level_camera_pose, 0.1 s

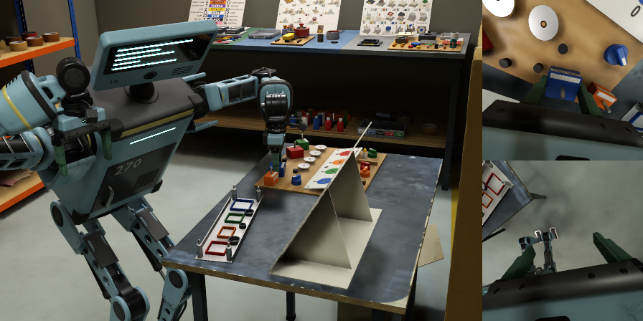R -383 498 1268, 0 100 0, -68 0 -74, 110. L 89 739 1784, 0 100 0, -17 0 -99, 55. Base. Camera 776, -1 37 93, 100 4 0
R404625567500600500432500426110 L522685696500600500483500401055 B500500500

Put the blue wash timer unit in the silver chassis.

L522683696500600500484500401045
